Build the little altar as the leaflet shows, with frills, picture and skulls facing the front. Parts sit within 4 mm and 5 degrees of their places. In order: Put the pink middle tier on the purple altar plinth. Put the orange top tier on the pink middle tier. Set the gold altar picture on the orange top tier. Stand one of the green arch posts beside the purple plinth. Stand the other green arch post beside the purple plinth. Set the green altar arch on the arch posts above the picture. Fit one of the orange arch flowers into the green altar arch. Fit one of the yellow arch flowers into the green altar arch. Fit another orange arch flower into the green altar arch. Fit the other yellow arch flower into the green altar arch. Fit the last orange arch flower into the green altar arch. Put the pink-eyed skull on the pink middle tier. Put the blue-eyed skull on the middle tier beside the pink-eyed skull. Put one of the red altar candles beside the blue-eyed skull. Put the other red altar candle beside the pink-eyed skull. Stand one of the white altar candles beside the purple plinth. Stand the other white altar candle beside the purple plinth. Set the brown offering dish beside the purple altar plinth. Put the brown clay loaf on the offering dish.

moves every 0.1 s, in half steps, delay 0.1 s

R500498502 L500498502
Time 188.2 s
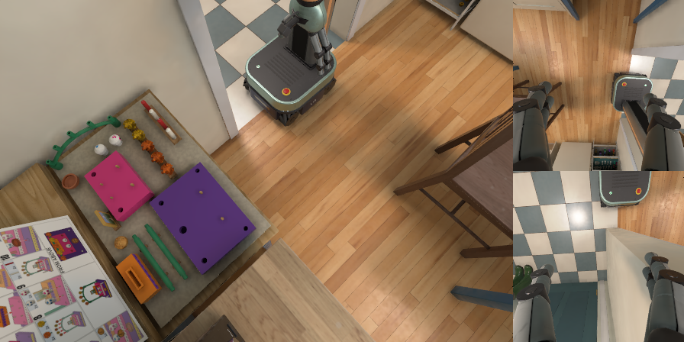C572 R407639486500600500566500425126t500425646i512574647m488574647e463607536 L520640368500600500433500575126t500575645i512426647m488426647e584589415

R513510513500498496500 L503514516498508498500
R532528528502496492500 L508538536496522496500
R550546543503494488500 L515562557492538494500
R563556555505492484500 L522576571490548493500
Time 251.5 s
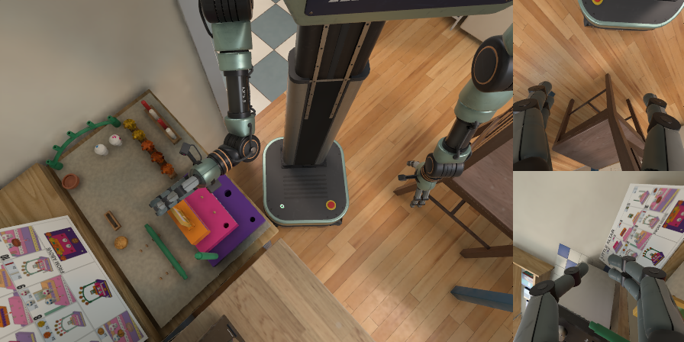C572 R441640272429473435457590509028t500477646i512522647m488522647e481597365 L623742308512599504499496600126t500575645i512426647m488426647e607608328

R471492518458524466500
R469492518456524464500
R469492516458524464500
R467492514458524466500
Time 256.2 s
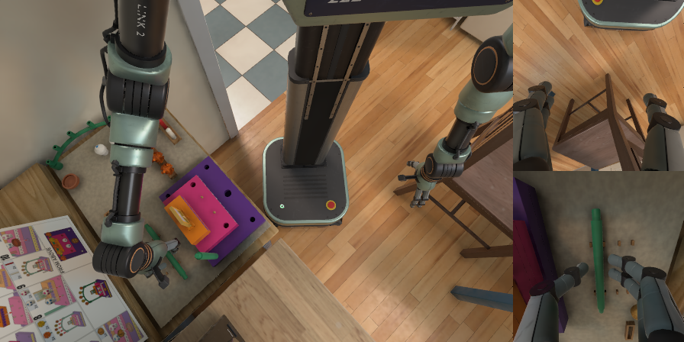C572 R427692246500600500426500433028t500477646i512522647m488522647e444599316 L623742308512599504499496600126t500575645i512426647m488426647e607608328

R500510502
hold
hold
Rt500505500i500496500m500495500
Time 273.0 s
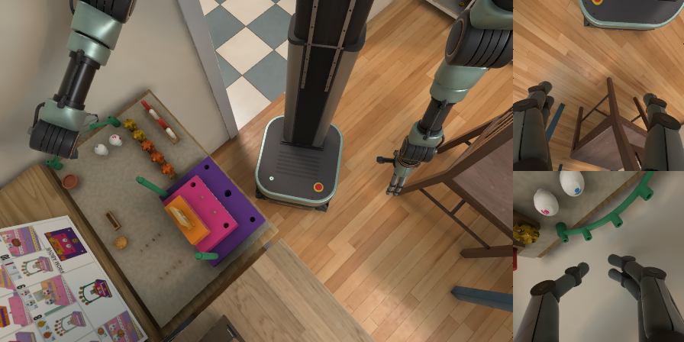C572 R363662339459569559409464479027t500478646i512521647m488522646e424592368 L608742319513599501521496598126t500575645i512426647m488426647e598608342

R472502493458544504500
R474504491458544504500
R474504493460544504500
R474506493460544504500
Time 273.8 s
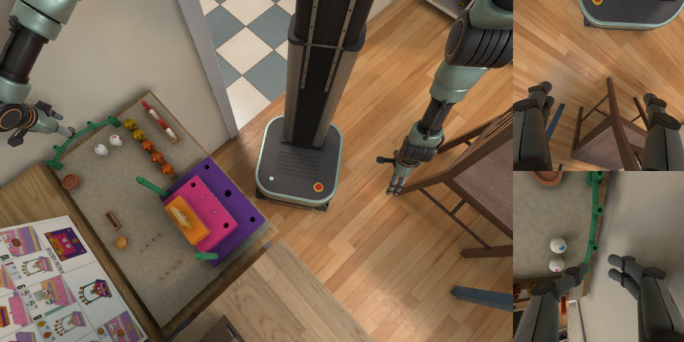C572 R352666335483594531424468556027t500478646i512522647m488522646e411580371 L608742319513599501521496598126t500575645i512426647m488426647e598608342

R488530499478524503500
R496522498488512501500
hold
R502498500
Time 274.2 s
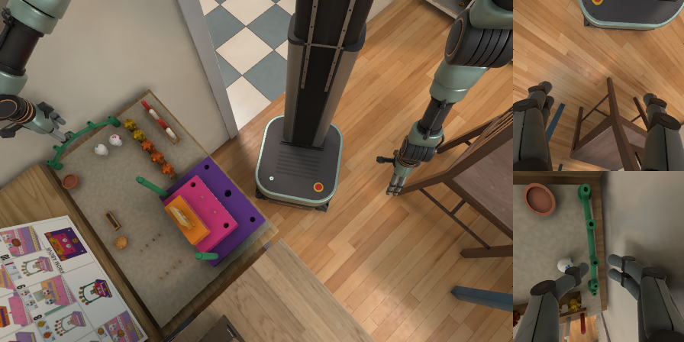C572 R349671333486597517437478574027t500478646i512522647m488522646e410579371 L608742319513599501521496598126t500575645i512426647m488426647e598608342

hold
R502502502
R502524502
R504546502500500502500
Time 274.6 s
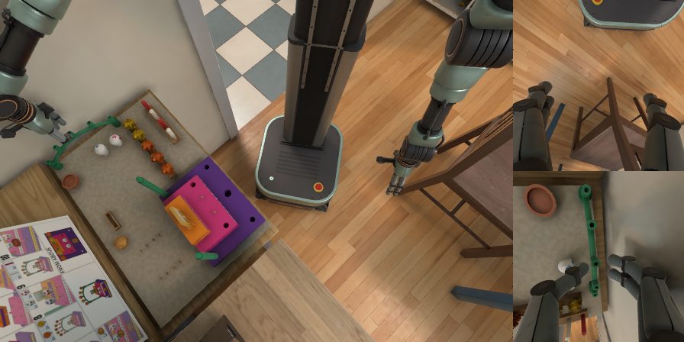C572 R349671333486598517436478574027t500478646i512522647m488522646e411579371 L608742319513599501521496598126t500575645i512426647m488426647e598608342

R504550502
R502540502
R502520502
hold
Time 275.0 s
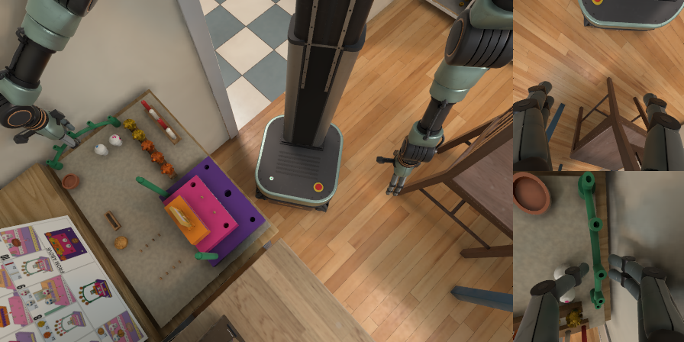C572 R349681334485597517437477574027t500478646i512522647m488522646e414583362 L608742319513599501521496598126t500575645i512426647m488426647e598608342

R502498504
hold
Rt500505500i500496500m500497500
Rt500506500i500489500m500489500
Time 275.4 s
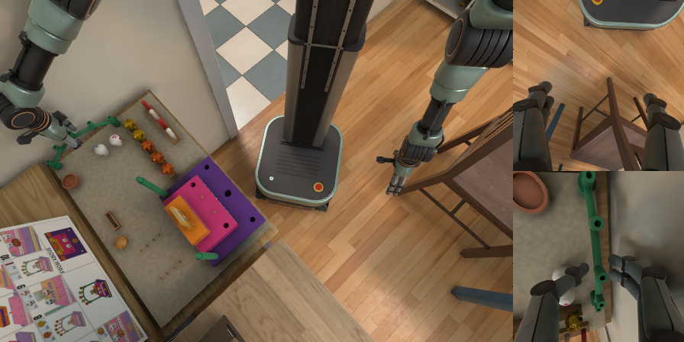C572 R349682334485597517437477574027t500478646i512522647m488522646e414583361 L608742319513599501521496598126t500575645i512426647m488426647e598608342

Rt500506500i500490500
Rt500506500i500495500m500495500
Rt500502500
Rt500507497i500495498m500496498
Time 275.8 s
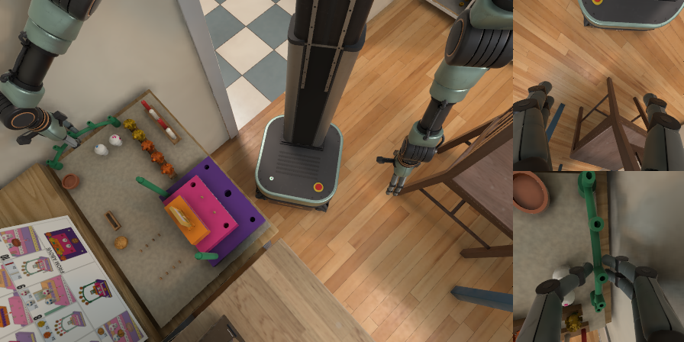C572 R349682334485597517437477574011t500484646i512513647m488513646e414583361 L608742319513599501521496598126t500575645i512426647m488426647e598608342

Rt500511495i500491497m500492497
Rt500513494i500489496m500490496
R502496500t500513494m500490496
R502488500
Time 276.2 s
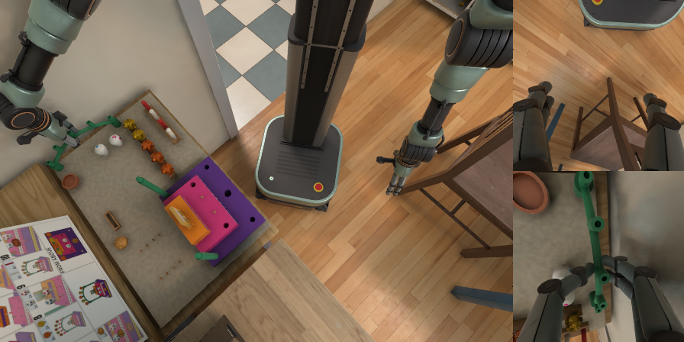C572 R349682334485597517437477574007t500487645i512511646m488512646e414583361 L608742319513599501521496598126t500575645i512426647m488426647e598608342

R504476500500498500500i500490496
R510462493500494500500
R523452481500486500500m500490496
R542444460500476500500
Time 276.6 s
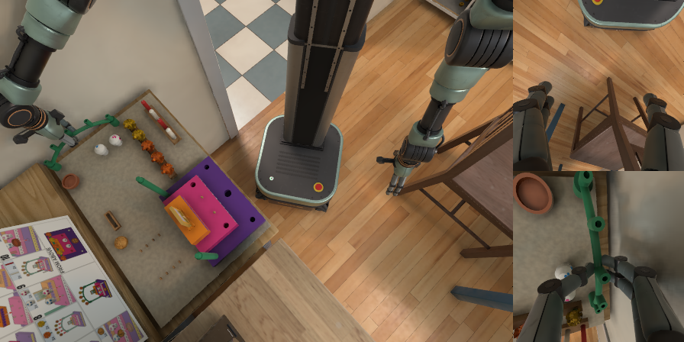C572 R349678333485597517435477573006t500488644i512511646m488511646e413582366 L608742319513599501521496598126t500575645i512426647m488426647e598608342

R563438441500464500500
R571438432500460500500
R570440430500458498500
R568438430500456498500
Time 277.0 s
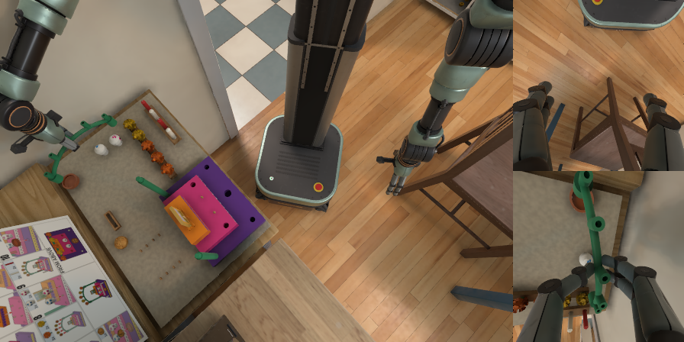C572 R360667322481597513421477557006t500488644i512511646m488511646e412580376 L608742319513599501521496598126t500575645i512426647m488426647e598608342

R568438430500456500500
R569440432500456500500
R568438430500456498500
R568438430500456498500
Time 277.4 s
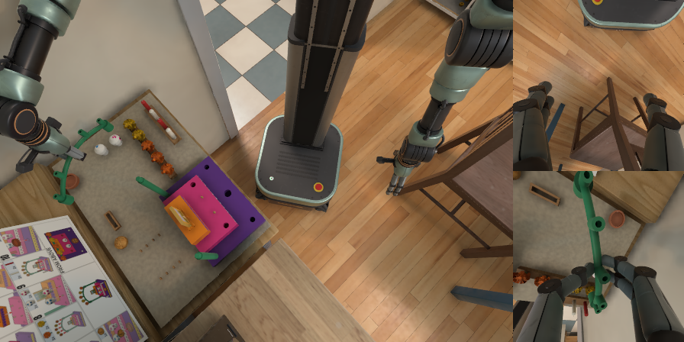C572 R373655307478597507407477529006t500488644i512511646m488511646e413581376 L608742319513599501521496598126t500575645i512426647m488426647e598608342

R568440430500456500500
R568440430500454500500
R567440434500456500500
R567438432500458500500
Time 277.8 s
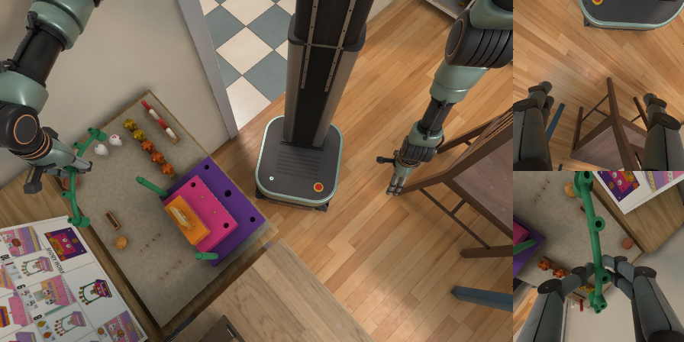C572 R387642292477597500403477498006t500488644i512511646m488511646e417586370 L608742319513599501521496598126t500575645i512426647m488426647e598608342

R568438430500458500500t500512495i500489495
R569440432500458500500
R567440434500458500500
R557448445500466500500
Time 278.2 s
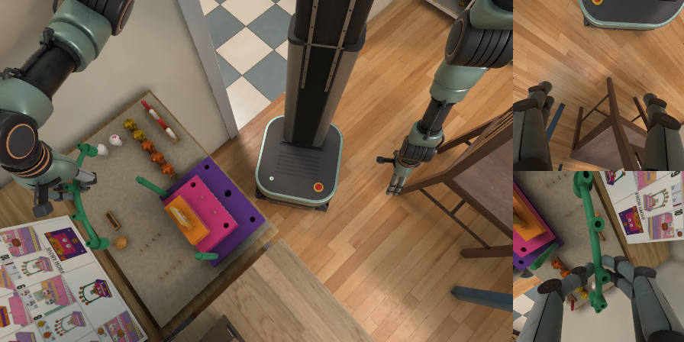C572 R400630277478597493408477469006t500488644i512511646m488511646e425592358 L608742319513599501521496598126t500575645i512426647m488426647e598608342

R544460456500474500500
R527476475500484500500
hold
hold
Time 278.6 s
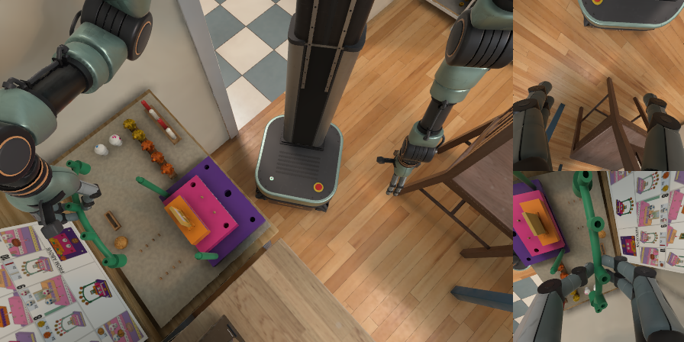C572 R409622267480597489416477452006t500488644i512511646m488511646e432595347 L608742319513599501521496598126t500575645i512426647m488426647e598608342

hold
hold
hold
R500500504
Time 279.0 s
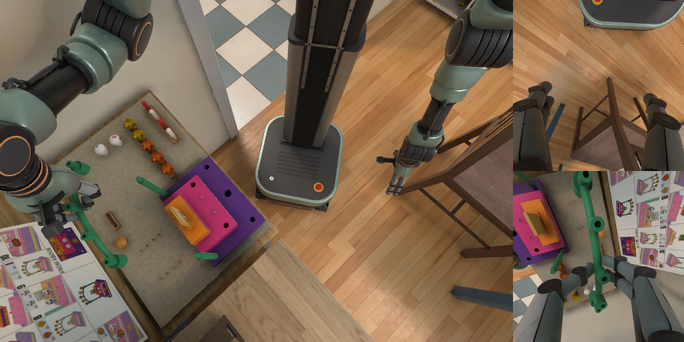C572 R409622267480597489416477451006t500488644i512511646m488511646e432595347 L608742319513599501521496598126t500575645i512426647m488426647e598608342

hold
hold
hold
B496501505
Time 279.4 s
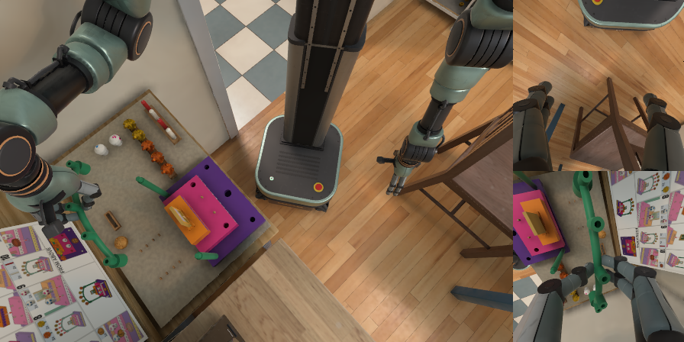C572 R409622268480597489416477452006t500488644i512511646m488511646e432595347 L608742319513599501521496598126t500575645i512426647m488426647e598608342

B484504519
B468507537
B455509552
B450510557
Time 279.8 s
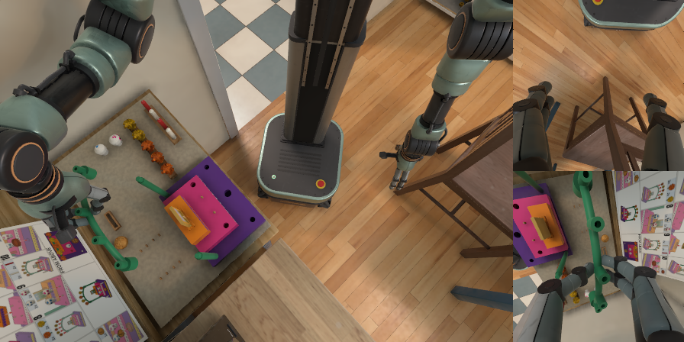C572 R416624265481597488418478447006t500488644i512511646m488511646e435595348 L613742327513599502516495599126t500575645i512426647m488426647e602608351

B453510554
B464508543
B481504524
hold
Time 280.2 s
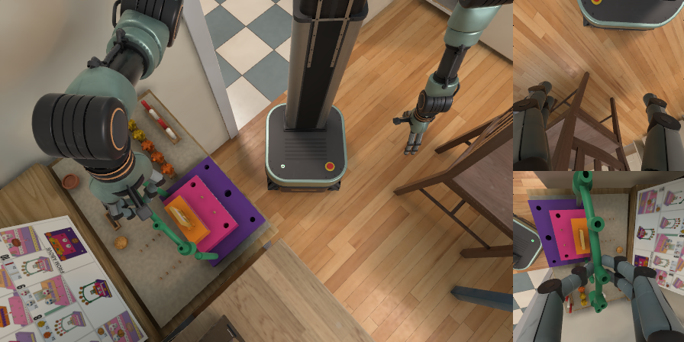C572 R442621271482597484427476436006t500488644i512511646m488511646e447595351 L627742360512599503502497600126t500575645i512426647m488426647e611608379

hold
hold
R502496504
hold
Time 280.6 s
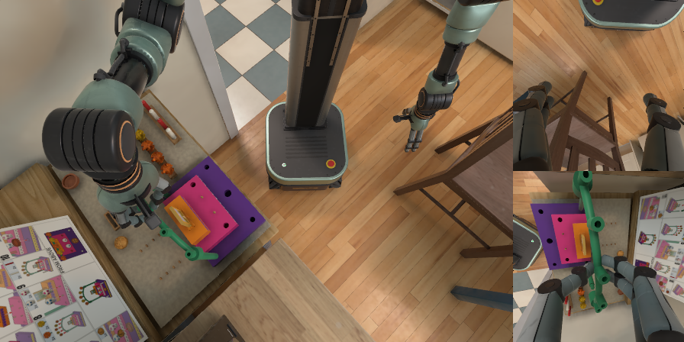C572 R442623267483597485428477435006t500488644i512511646m488511646e448595351 L626742360512599504500496600126t500575645i512426647m488426647e611608381

hold
hold
hold
Rm500489495
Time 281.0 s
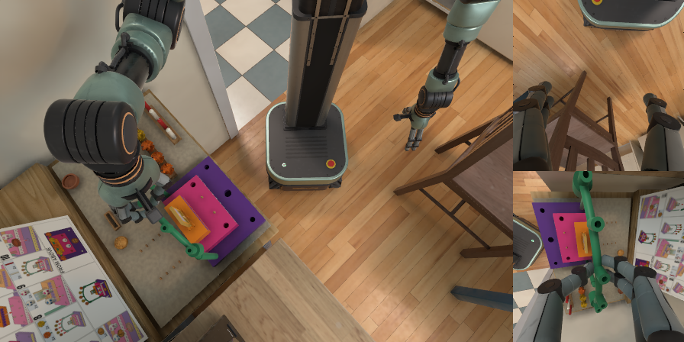C572 R443622269483597484428477435006t500488644i512511646m488511646e448595351 L627742361512599503500497600126t500575645i512426647m488426647e612608381

hold
R500498504
R500504504
R498512500500502498500
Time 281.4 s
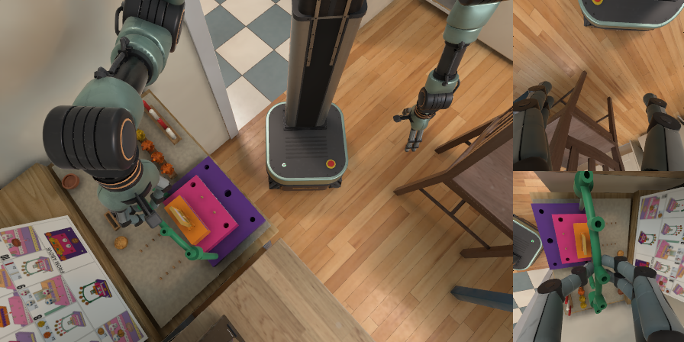C572 R443623268483597485428477435006t500487645i512511646m488511645e448595351 L627742360512599504500496600126t500575645i512426647m488426647e612608381

R500518498
R500516500
hold
hold
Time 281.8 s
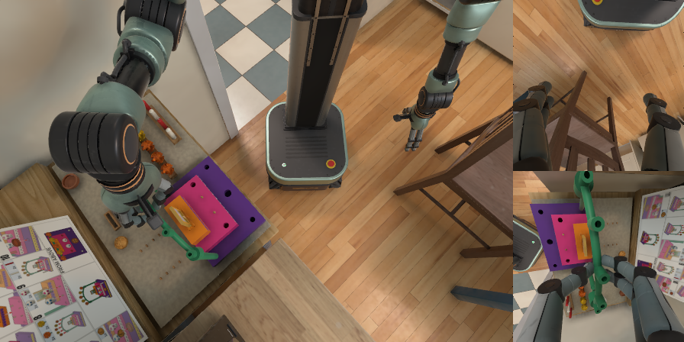C572 R442626268484598485427478435006t500487645i512511646m488511645e449595351 L627742361512599504500496600126t500575645i512426647m488426647e612608381

hold
hold
hold
R500502500492500508500
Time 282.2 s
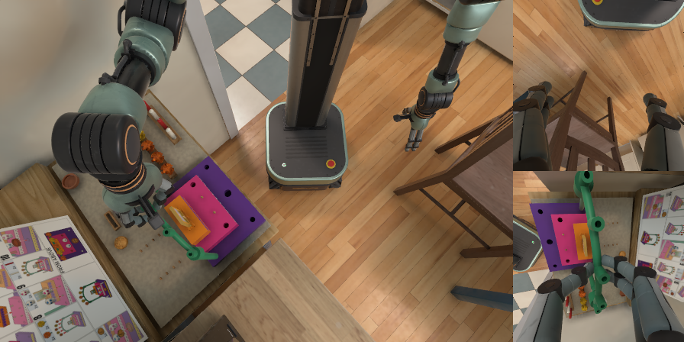C572 R443626268484597485427478435006t500487645i512511646m488511645e449595352 L627742361512599504500496600126t500575645i512426647m488426647e612608381

R500506500489502513500
R502506504490502509500
hold
hold
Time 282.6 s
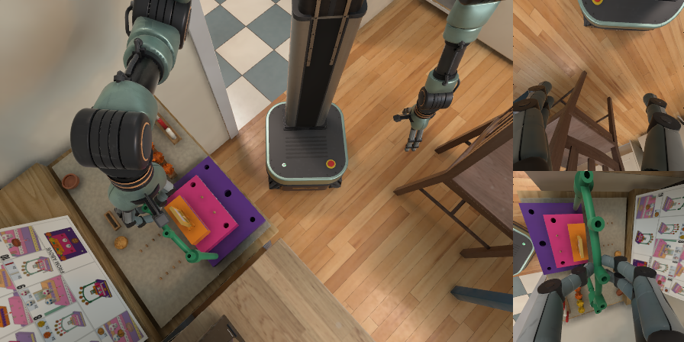C572 R442627267478595480428470437006t500487645i512511646m488511645e451597354 L627742361512599504500496600126t500575645i512426647m488426647e612608381

hold
R498500500
R500502500
R500504502
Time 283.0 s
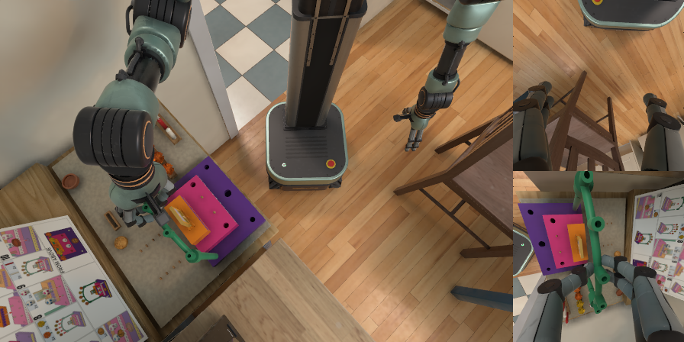C572 R442628267478595480428470438006t500487645i512511646m488511645e451597355 L627742361512599504500496600126t500575645i512426647m488426647e612608381

R502504504
R500506504
R500506502
R500504502
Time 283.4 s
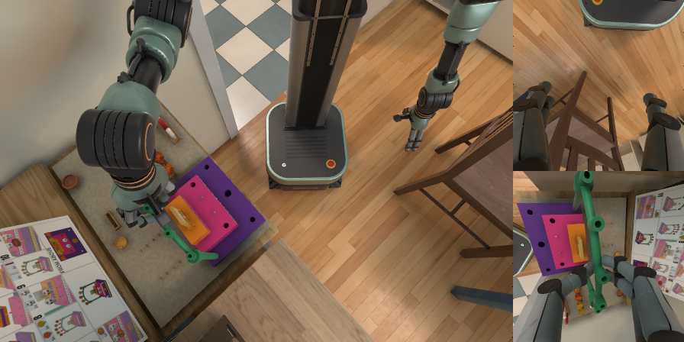C572 R442629267478595480428470438006t500487645i512511646m488511645e451598355 L627742361512599504500496600126t500575645i512426647m488426647e612608381

hold
hold
hold
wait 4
R500506502
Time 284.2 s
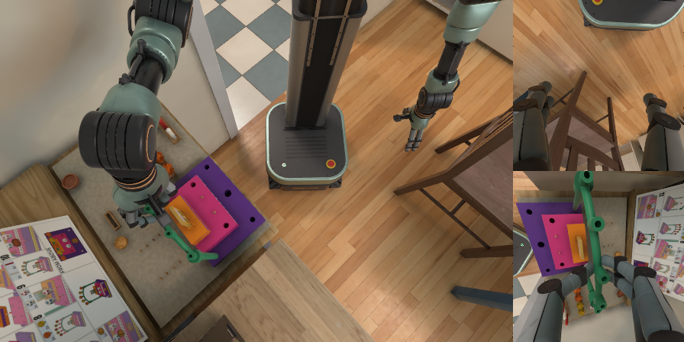C572 R442630267478595480428470438006t500487645i512511646m488511645e451598355 L627742361512599504500496600126t500575645i512426647m488426647e612608381

R500516502
R502514504
hold
R502498502
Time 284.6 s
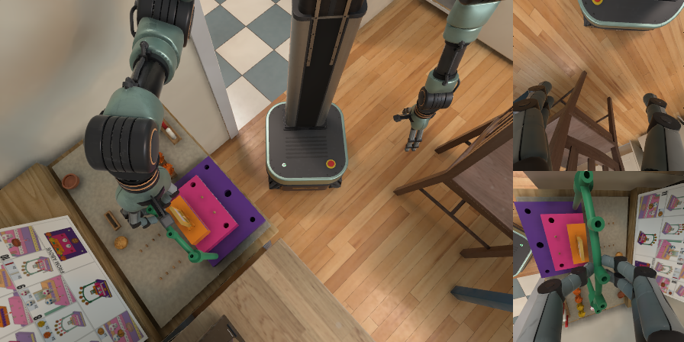C572 R442632267478595480428470438006t500487645i512511646m488511645e452598356 L627742361512599504500496600126t500575645i512426647m488426647e612608381

hold
Rt500509497i500491497m500492497
Rt500503499i500497499m500497499
Rt500499500i500501500m500501500
Rt500498500i500502500m500502500
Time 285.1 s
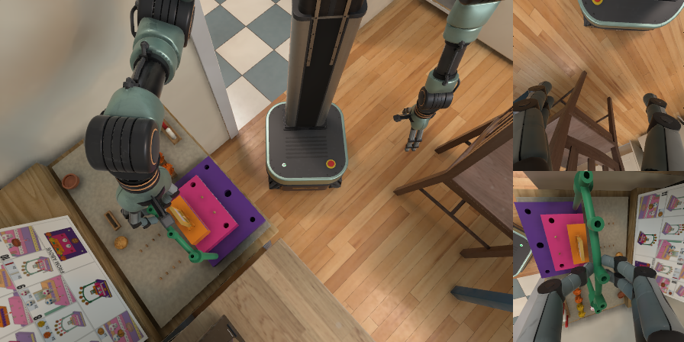C572 R442632267478595480428470438008t500486645i512511646m488512646e452598356 L627742361512599504500496600126t500575645i512426647m488426647e612608381

Rt500497500i500503500m500503500
Rt500496500i500504500m500504500
Rt500488500i500513500m500513500
Rt500484500i500518500m500517501
hold
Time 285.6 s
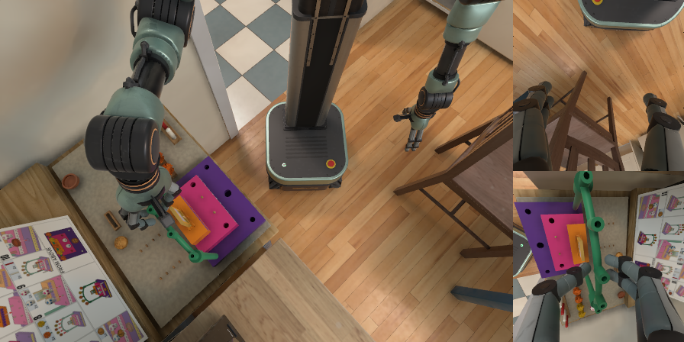C572 R442632267478595480428470438025t500478645i512520646m488520646e452598356 L627742361512599504500496600126t500575645i512426647m488426647e612608381

Rt500492500
Rm500504500
hold
R500496502
R502484504
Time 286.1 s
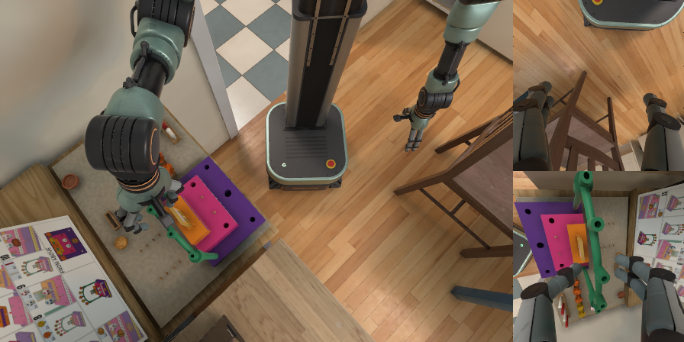C572 R442632267478595480428470438047t500467645i512532646m488531647e452598356 L627742361512599504500496600126t500575645i512426647m488426647e612608381

R502468508500498502500
R497456520502494506500
R488454535507488510500
R473470563513476517500
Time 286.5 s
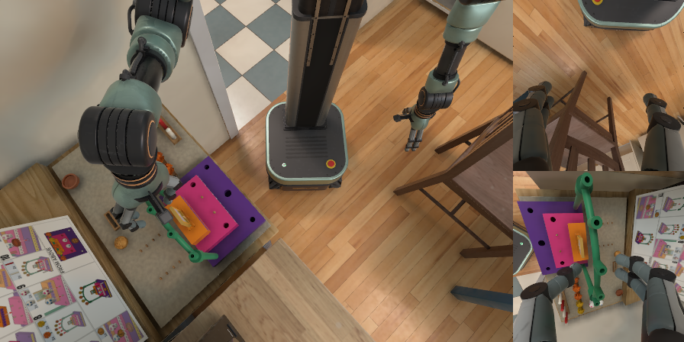C572 R442627269477595480430469436048t500467645i512532646m488532647e451598356 L627742361512599504500496600126t500575645i512426647m488426647e612608381

R463490590519466527500
R463506604522462531500
R470512608522460531500
R472522610522458533500
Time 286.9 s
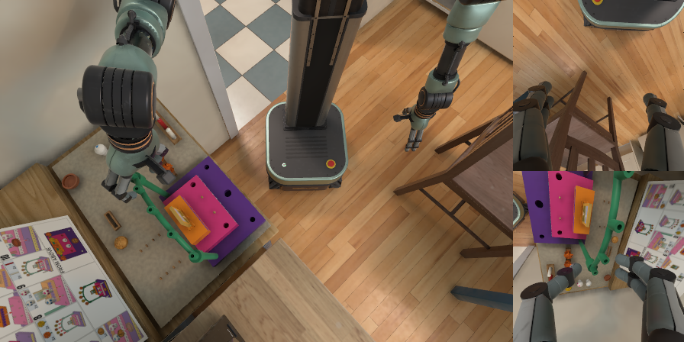C572 R436624285465592484450468420048t500467645i512532646m488532647e442596368 L627742361512599504500496600126t500575645i512426647m488426647e612608381

R473536604522460531500
R474558583517468527500
R473580565515472523500
R476596537511482515500
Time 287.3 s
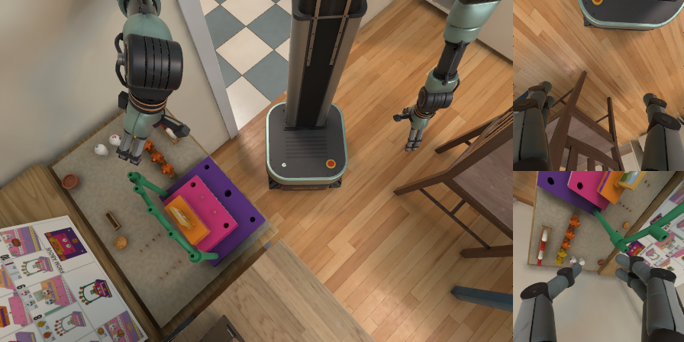C572 R430632305450585486481473406048t500467645i512532646m488532647e436591389 L627742361512599504500496600126t500575645i512426647m488426647e612608381

R481604515506490508500
R484612503504494506500
R484610497502494504500
R484608497502496504500
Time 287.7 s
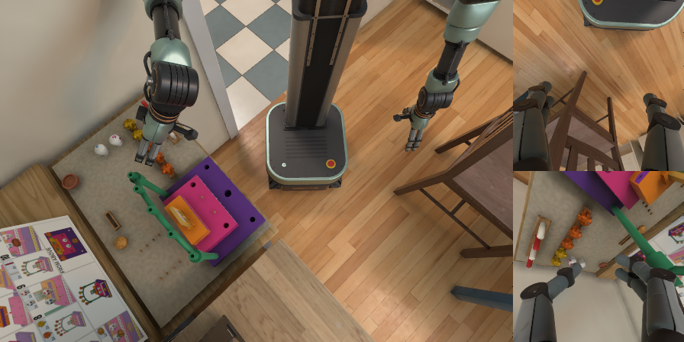C572 R425653310445582486492478403048t500467645i512532646m488532647e446597396 L627742361512599504500496600126t500575645i512426647m488426647e612608381

R484608497502496504500
R490592499
R494570498
R498538500
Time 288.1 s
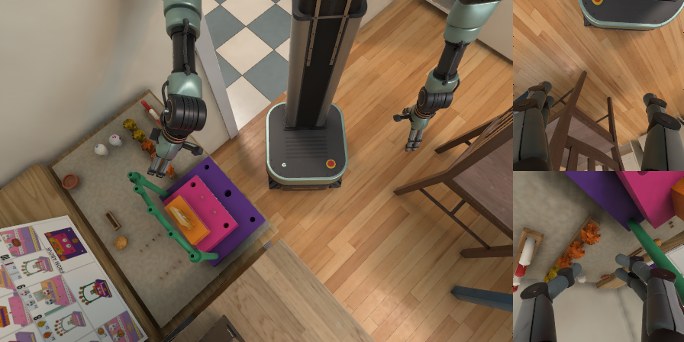C572 R422674309443581486495480402048t500467645i512532646m488532647e456602393 L627742361512599504500496600126t500575645i512426647m488426647e612608381

R500512500
hold
R500498502
R500502502
R500516502
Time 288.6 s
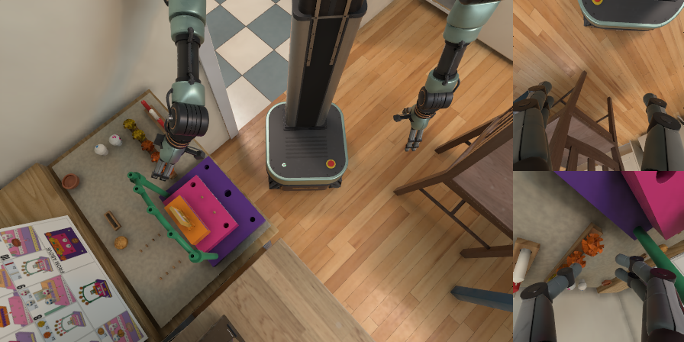C572 R422680309443581485496479402048t500467645i512532646m488532647e457603391 L627742361512599504500496600126t500575645i512426647m488426647e612608381

R500532502
R502542500
R502540500
R502534502
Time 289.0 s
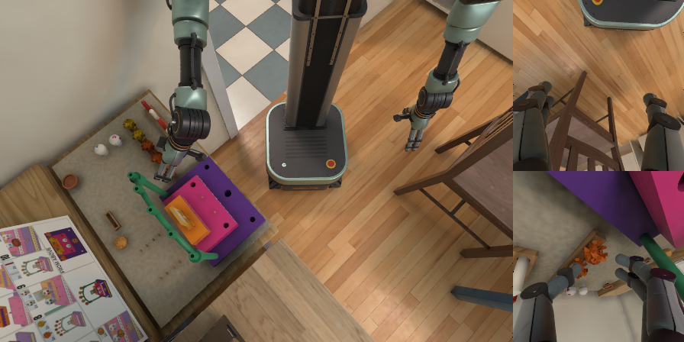C572 R422685309443581486495479402048t500467645i512532646m488532647e459604389 L627742361512599504500496600126t500575645i512426647m488426647e612608381

R500524502
hold
hold
hold
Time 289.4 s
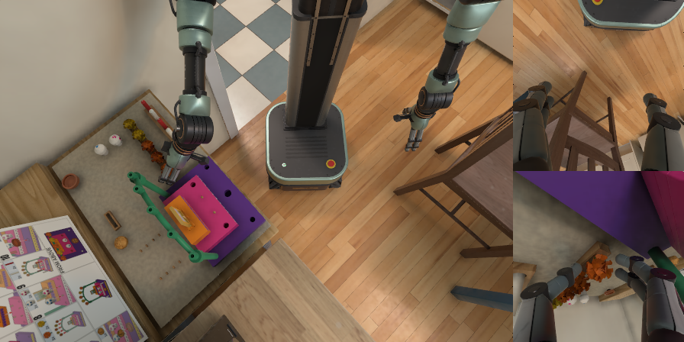C572 R422691309443581486495479402048t500467645i512532646m488532647e462605387 L627742361512599504500496600126t500575645i512426647m488426647e612608381

hold
Rt500505500i500495500m500495500
hold
Rm500495500
Rt500505500i500496500m500495500
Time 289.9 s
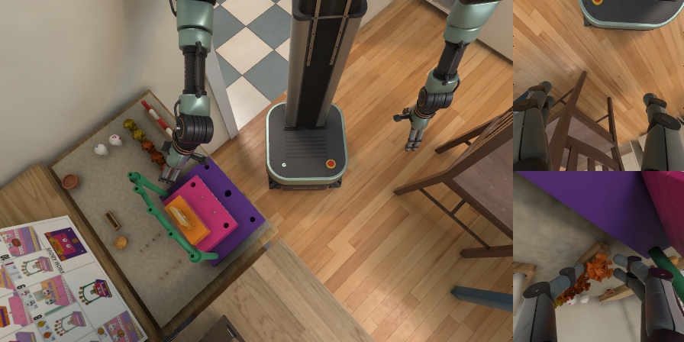C572 R422691309443581485495479402040t500471645i512528646m488528647e461605387 L627742361512599504500496600126t500575645i512426647m488426647e612608381

Rt500505500i500496500m500495500
Ri500496500m500495500
Rt500505500i500496500m500495500
Rt500504500i500496500m500495500
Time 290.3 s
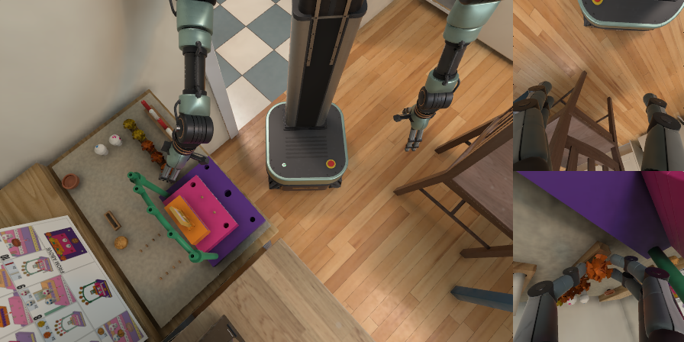C572 R422691309443581485495479402031t500476645i512524646m488523647e461605387 L627742361512599504500496600126t500575645i512426647m488426647e612608381

Rt500499500i500496500m500501500
R500500500t500499500i500499500
Rt500504499i500499500m500497499
Rt500508498i500498499m500494499
R500492502t500506498i500499499m500496499
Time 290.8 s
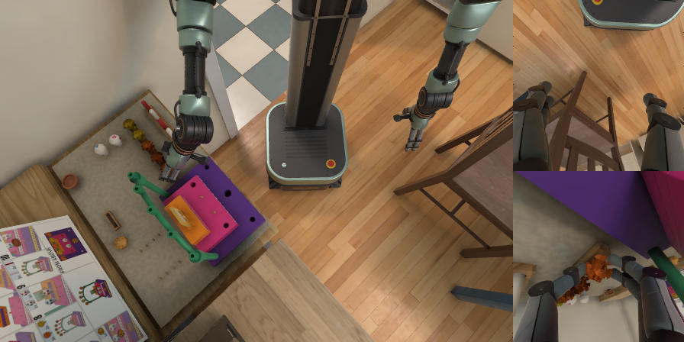C572 R422691309443581485495479402029t500476646i512522647m488523647e461605387 L627742361512599504500496600126t500575645i512426647m488426647e612608381

R500478502t500505499i500498499m500496499
R504462502m500495499
R512446499i500497500
R528432499500504498500
